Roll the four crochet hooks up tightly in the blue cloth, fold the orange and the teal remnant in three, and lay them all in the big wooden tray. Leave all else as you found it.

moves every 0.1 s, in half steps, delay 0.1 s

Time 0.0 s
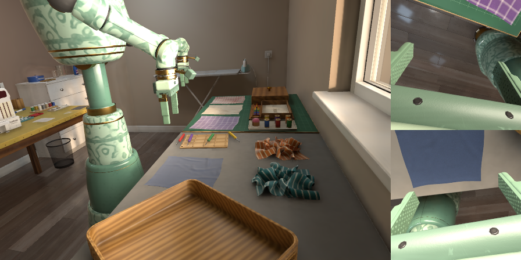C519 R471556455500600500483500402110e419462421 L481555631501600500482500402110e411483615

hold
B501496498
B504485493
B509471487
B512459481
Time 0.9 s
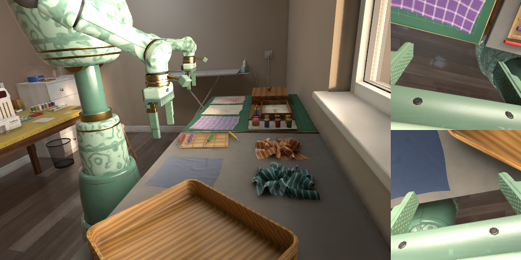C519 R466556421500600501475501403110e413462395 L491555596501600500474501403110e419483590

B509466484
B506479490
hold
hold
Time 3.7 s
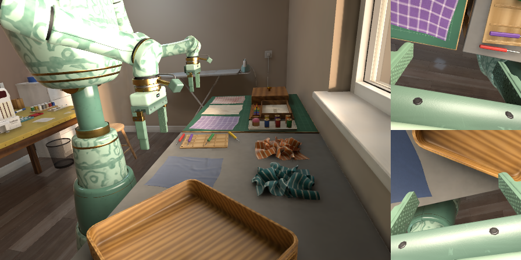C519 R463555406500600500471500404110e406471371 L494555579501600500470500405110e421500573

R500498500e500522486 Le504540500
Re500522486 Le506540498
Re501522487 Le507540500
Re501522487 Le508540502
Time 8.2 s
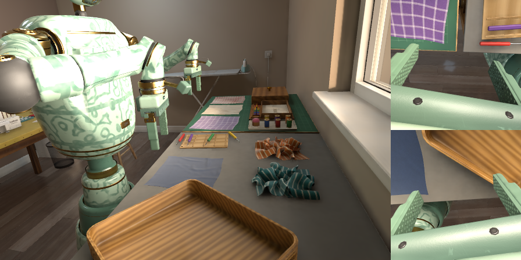C519 R466558408500600500492500400097e415508356 L493559574501600500452501412097e434528611

R514512515500470500495 L491518475500528500495e500502500
R511514514500470500500 L488518474500528500500e500508496
R511514514502470499495 L491518475500528500495
R511514514502470499500 L491520475498528501500
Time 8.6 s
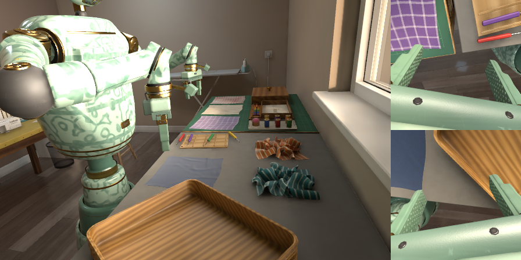C519 R469561411499600500514500401087e419512359 L491563569501600501435501424087e435529611

R514514515500470500494 L491518475498528501494
R514514515499470498500 L490520476500528500500
R511514514499470498495 L490520476500528500495
R511512514500470500500 L490518473500528500500
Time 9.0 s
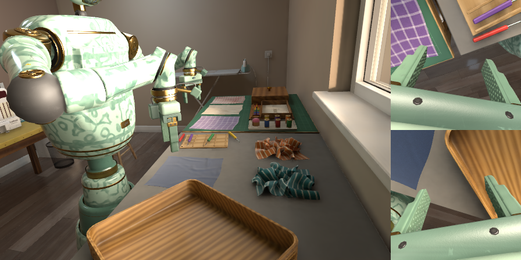C519 R472565415500600500536500407076e422515361 L489567564500600500420500440076e435533608

R513512513500468500495 L490518473500528500495e503512493
R513514513500470500500 L491520475500528500500e502514492
R514514515500470500495 L490518476500528500495e501520487
R514512515500470500500 L490518476497528499500e501514490
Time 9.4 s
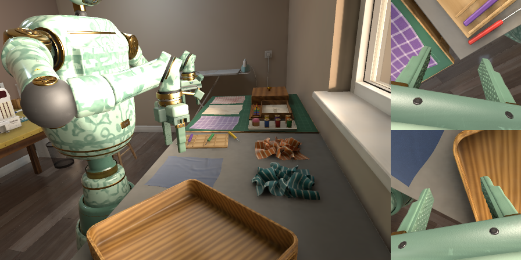C519 R474568418499600500557501418066e425518364 L487572558500600501409501458066e436536606

R511514514500470500495 L491520475498528501495e504508495
R511514514501470497500 L491518475500528500500e505512490
R513514513501470497494 L491518475500528500494
R511512514500470500500 L488518474500528500500
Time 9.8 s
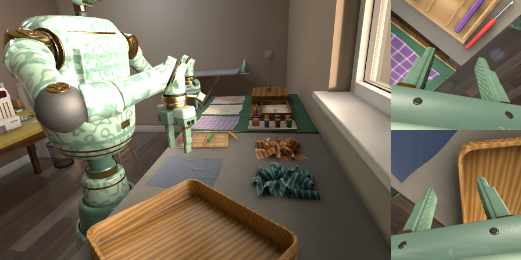C519 R477571421500600500574500433056e428522368 L485576553500600500402500478056e437539604

R512512516500470500495 L488518474500528500495
R513514513500470500500 L491518475500528500500
R513514513500470500497e507522519 L491520475500528500497e502512489
R510512512500474500500 L492516479500524500500e502508492
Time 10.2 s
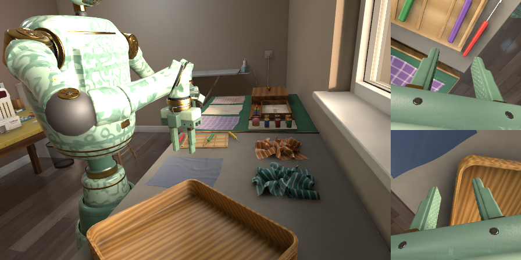C519 R480574424499600500587501451045e430525371 L483580547500600500400500499045e437544600

R509508511499478498500 L493514481500520500500e499514491
R505506508499482498500 L494510487499516498500
R504506507500488500500 L496506490499512498500
R502502503500494500500 L497502495498506501500
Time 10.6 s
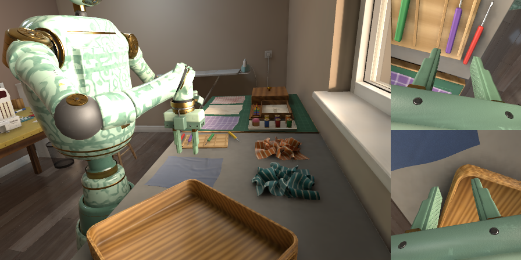C519 R482576426500600500595500467042e432529375 L481583543501600500401500515042e437546598

R500500500500498500497 L499502498498502501497
R500498500500500500497 L500500500500500500497
hold
R500500500
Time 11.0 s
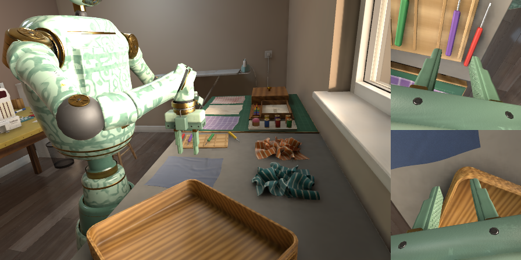C519 R483576426499600500595501470039e432529375 L481584542500600500402500518039e437547597

hold
hold
hold
L501512497500500500497
L503526493500500500492
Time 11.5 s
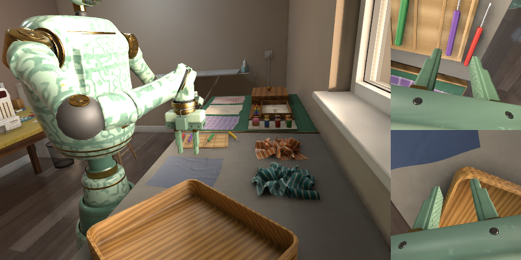C519 R483576426499600500595501470039e432529375 L481584542500600500402500518037e437547597

L504540491
L502552489500500500494e470542460
L502558492e464544454
L501556494e465536460
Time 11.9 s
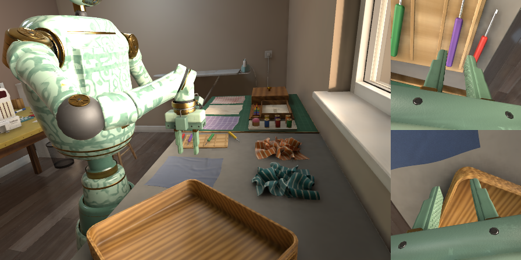C519 R483576426499600500595500470039e432529375 L482594540500600500402500518025e433553592

L499550498e471526469
L497542499e476518477
L500532500e483512485
L500522500500500500497e490508488
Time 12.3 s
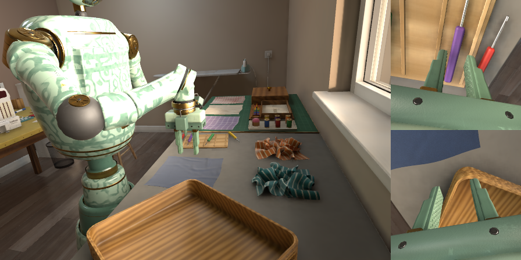C519 R483576426499600500595501470039e432529375 L482604540500600500402500518025e426560585

L500512500e494504494
hold
hold
hold
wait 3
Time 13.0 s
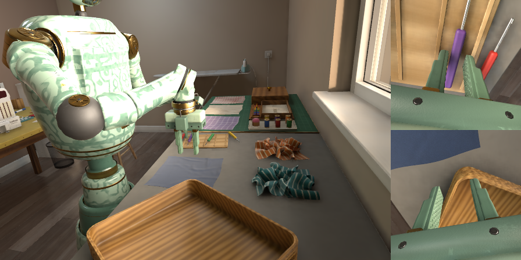C519 R483576426499600500595501470039e432529375 L482607540500600500402500518022e425561583

L498502501
L498506501
L500508500
L500506500
L500504500
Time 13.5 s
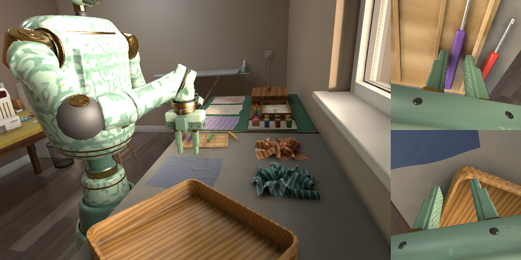C519 R483576426499600500595501470039e432529375 L482608540500600500402500518022e424561583

hold
L499502498
L500502500
L500502500
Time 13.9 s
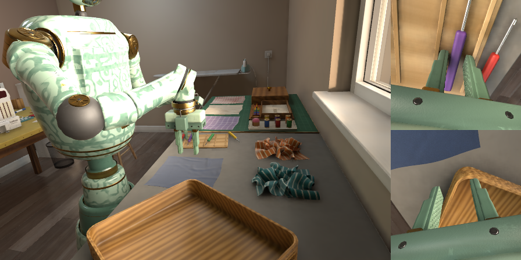C519 R483576426499600500595501470039e432529375 L482609540500600500402500518022e424561583

L500500500
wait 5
L500498500
L500498500500500500497
L500498500500500500496
L498498501500500500497
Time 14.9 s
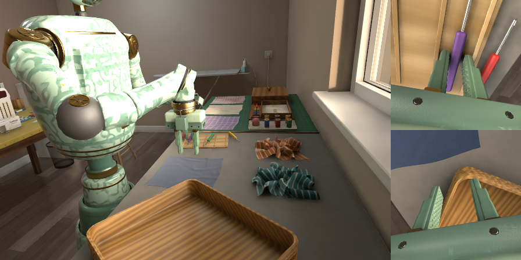C519 R483576426499600500595501470039e432529375 L482608540500600500402500518018e425561583

hold
L500500500500500500497
hold
L500500500500500500497
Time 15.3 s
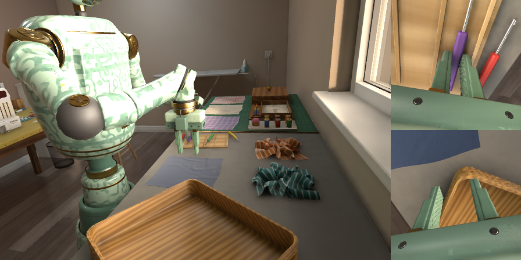C519 R483576426499600500595500470039e432529375 L482608540500600500402500518013e425561583

hold
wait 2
L499480498
L498462497
L498454489
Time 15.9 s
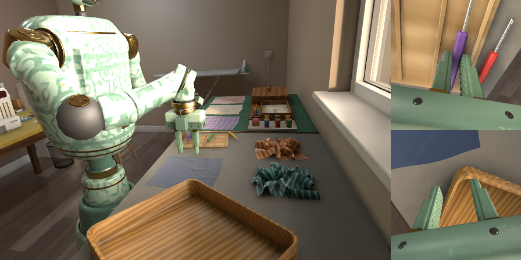C519 R483576426499600500595501470039e432529375 L482606540500600500402500518012e425561583

L498458482502500499500
L500468467e530502491
L502478451500502500500e534510476
L505486433500504500500e550508471
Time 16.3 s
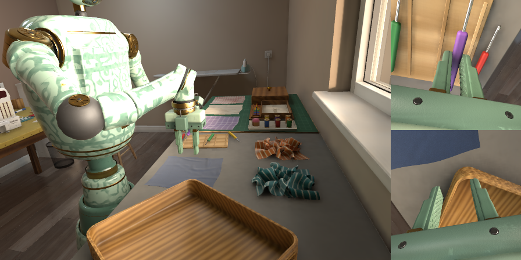C519 R483576427499600500595500470039e432529375 L482598534500600501402500518012e431559584

L507488422500504500500e568498473
L507490413e582490472
L506492409498502501500e575496457
L506494409498504501500e570496446
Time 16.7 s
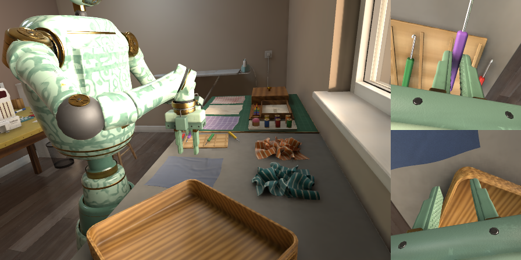C519 R483576426499600500595500470039e432529375 L483596517500600501402500520012e445559578

L506494409e560498438
L507496413497504499500e556494439
L506498416e545496436
L508502415499504498500e531502426
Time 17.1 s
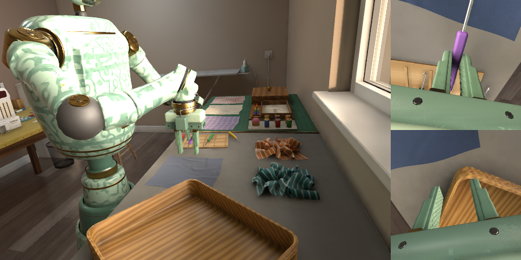C519 R483576426499600500595501470039e432529375 L485595498500600501403500523012e459558565

L507502410500504500500e520506416
L506504409498504501500e513506412
L507506410497504499500e505504414
L506508416499504498500e501500419
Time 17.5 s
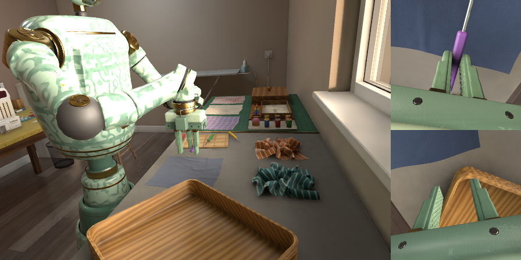C519 R483576426499600500595501470039e432529375 L486596479500600501403500526012e464559547

L504510424499504498500
L501512438
L501516452498504501500
L501526471
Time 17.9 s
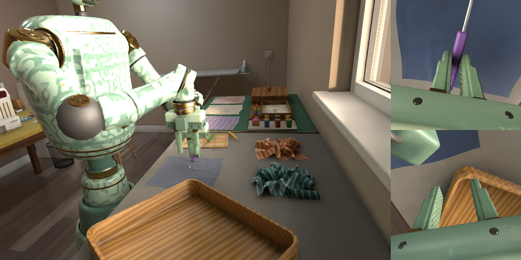C519 R483576426499600500595500470039e432529375 L487599464500600501404500528012e464558532

L498534485
L497536495499500498500
L496532498
L499518498
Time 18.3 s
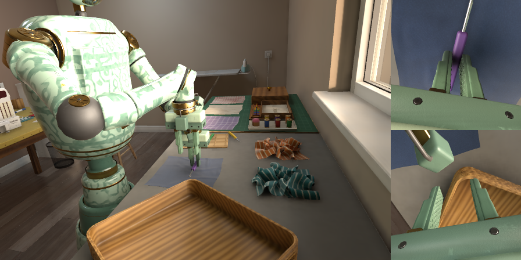C519 R483576426499600500595501470039e432529375 L487606460500600501404500529012e463558528

hold
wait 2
L498500501
hold
hold
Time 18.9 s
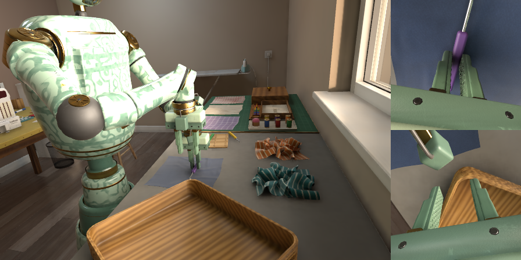C519 R483576426499600500595501470039e432529375 L487607460500600500404500529012e462559528

L498498501
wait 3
L498502501
L498504501
L500504500
L500504500
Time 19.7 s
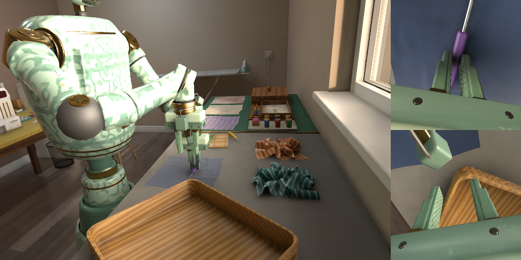C519 R483576426499600500595501470039e432529375 L487608460500600500404500529012e462559528

hold
L498502501
L498504501
hold
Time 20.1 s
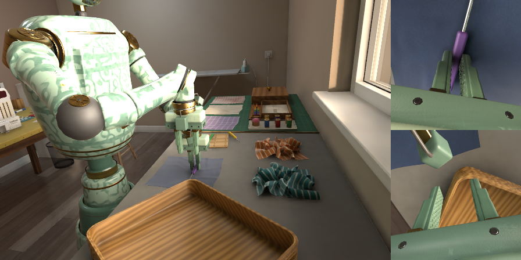C519 R483576426499600500595501470039e432529375 L487609460500600500404500529012e462559528

L500502500
L500502500
L500502500
L498502501
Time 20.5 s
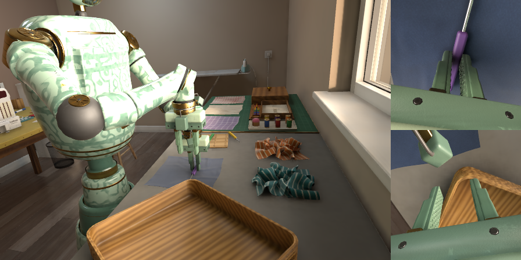C519 R483576426499600500595501470039e432529375 L487609460500600500404500529012e462559528

L498504501
hold
L500498500
hold
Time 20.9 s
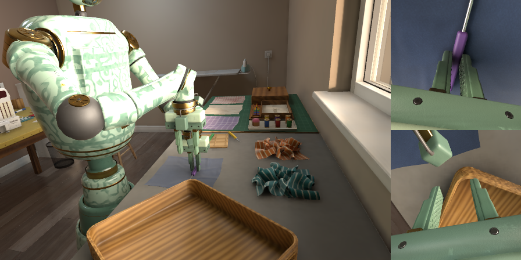C519 R483576426500600500595500470039e432529375 L487610460500600500404500529012e462559528

L500500500
hold
hold
hold
L500500500500500500510
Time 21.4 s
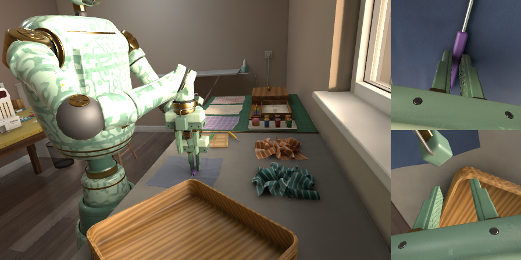C519 R483576426499600500595501470039e432529375 L487610460500600500404500529012e462559528

hold
L498498501
hold
hold
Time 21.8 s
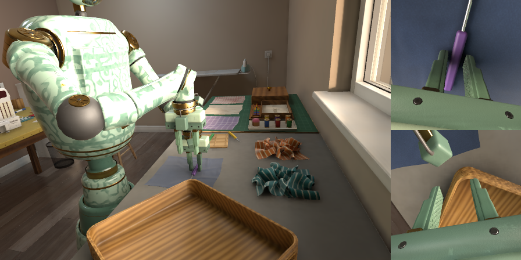C519 R483576426499600500595501470039e432529375 L487610460500600500404500529022e462559528

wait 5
L500498500
hold
hold
L500478500
L500458500
L502452503
L502458511
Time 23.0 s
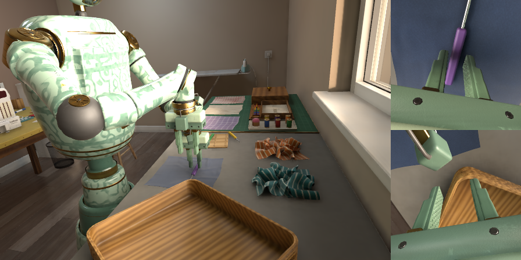C519 R483576426499600500595501470039e432529375 L487605460500600500404500529022e462559528

L506468529
L513476551500502500500
L518482574
L522486588
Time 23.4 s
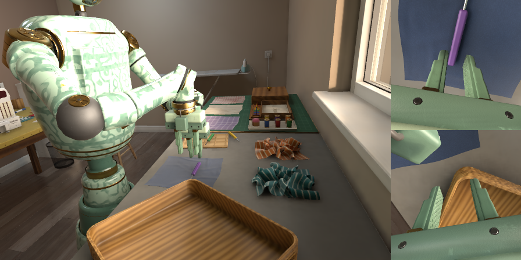C519 R483576426499600500595501470039e432529375 L488598466501600500405501530022e465558533

L523490597501502502500e500498583
L525492603e495496586
L524494598e493492582
L524498594e490490577
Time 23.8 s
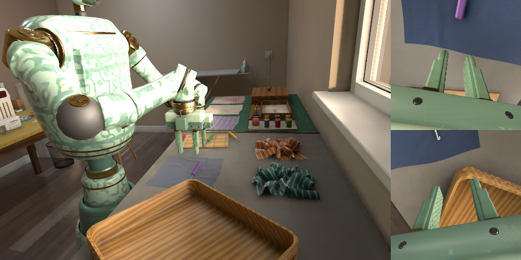C519 R483576426499600500595501470039e432529375 L494595487500600500405500531022e465558551

L522500590500502500500e487488572
L522502590e483486570
L524504594e479484568
L523506597e477484564
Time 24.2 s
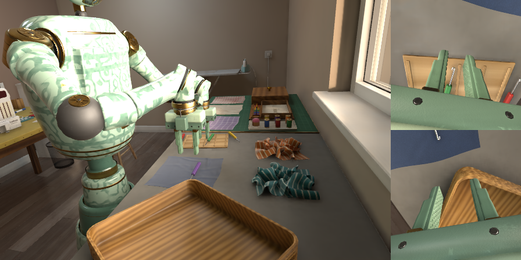C519 R483576426499600500595501470039e432529375 L499595507500600499405501532022e462555568

L523508592501502502500e475484558
L521510586e475484551
L517512572e478486540
L513516558e480492529
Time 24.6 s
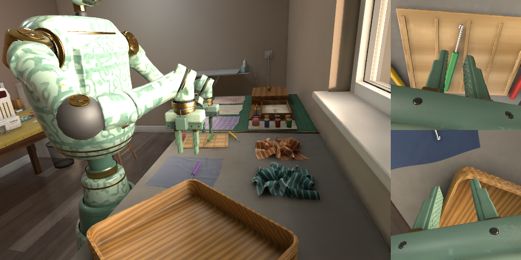C519 R483576426500600500595500470039e432529375 L504597526500600500406500533022e457552580

L510522539
L504530521
L501534509
L500532504
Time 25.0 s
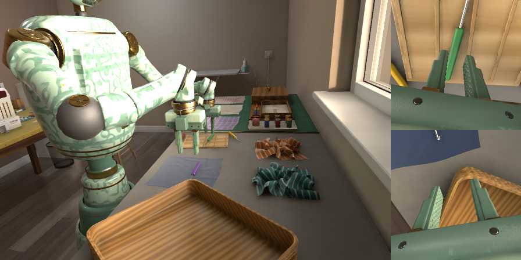C519 R483576426499600500595501470039e432529375 L506602535499600500406500533022e453551584

L501518502
hold
hold
L498504501
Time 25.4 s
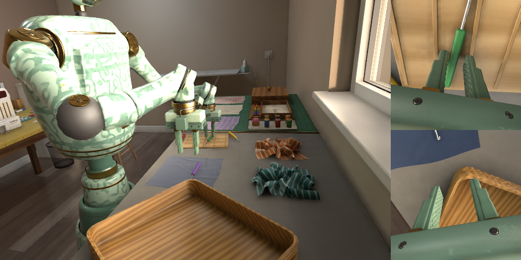C519 R483576426499600500595501470039e432529375 L507606536500600500406500533022e452553583

L498508501
L499506498
L499504498
hold
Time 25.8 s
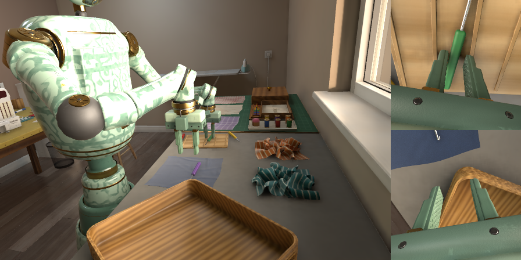C519 R483576426499600500595501470039e432529375 L507608536500600500406500533022e452553583

hold
L500498500500502500497
L500498500500502500496
L500498500500500500497
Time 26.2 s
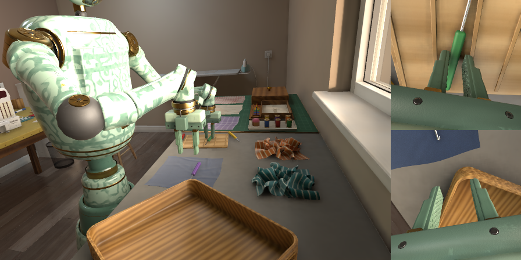C519 R483576426499600500595501470039e432529375 L507608536500600500406500534018e452553583

hold
L498500501500500500497
hold
L500500500500500500497
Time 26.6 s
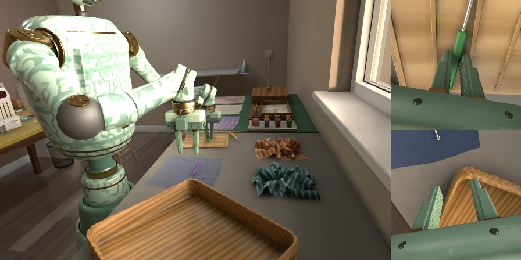C519 R483576426499600500595501470039e432529375 L506608536500600500406500533013e452553583

L500498500
hold
hold
hold
L499480498
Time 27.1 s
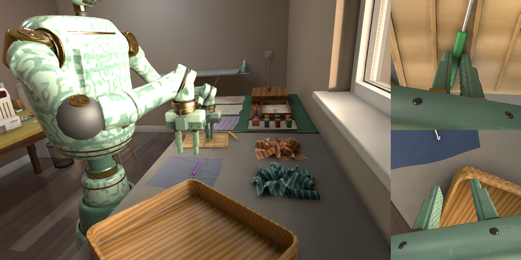C519 R483576426499600500595501470039e432529375 L507608536500600500406500533012e452553583

L498462497
L497456492e510490505
L497458483
L494468468
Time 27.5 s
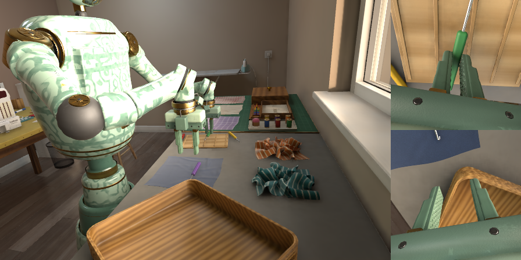C519 R483576426499600500595500470039e432529375 L506600535500600500406500533012e453551584

L488480455500498500500
L480488439
L476490428e517516459
L475492419e517520449
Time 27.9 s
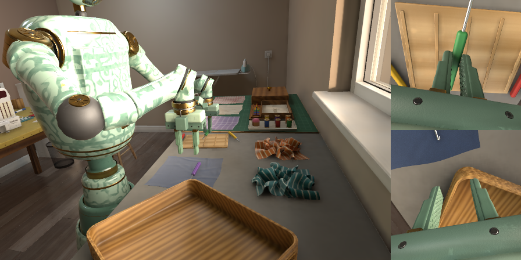C519 R483576427499600500595501470039e432529375 L503596524500600500405500533012e457551580

L473494413500498500500e520518442
L473494413e520516442
L473496416e518514442
L473498420499500498500e515512441
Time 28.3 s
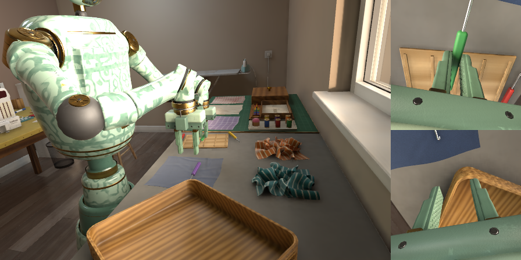C519 R483576426499600500595501470039e432529375 L497595505500600500405500532012e461555568

L475498423e511512439
L476500421500498500500e511510434
L474502417e507508429
L473504416e502508428
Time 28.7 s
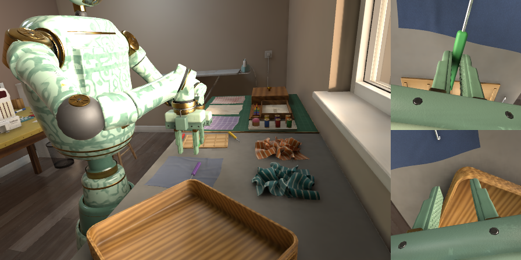C519 R483576426499600500595500470039e432529375 L492595488500600500405500531012e464558555

L473504416e499506427
L476506421e494504430
L478508428497498499500
L481510443
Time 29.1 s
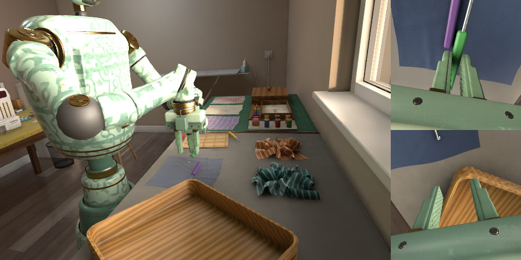C519 R483576426499600500595501470039e432529375 L486597471500600500405500530012e464559539

L485514457
L490524473500500500500
L495534484
L497534492
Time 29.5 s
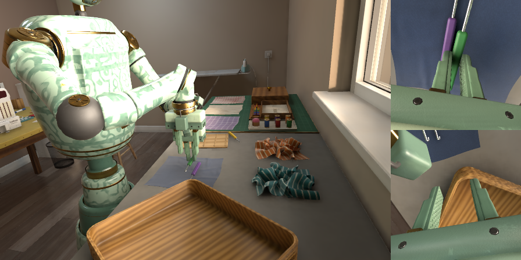C519 R483576426499600500595501470039e432529375 L484601462500600500405500530012e462559530

L498530497
L498518501
hold
L500498500
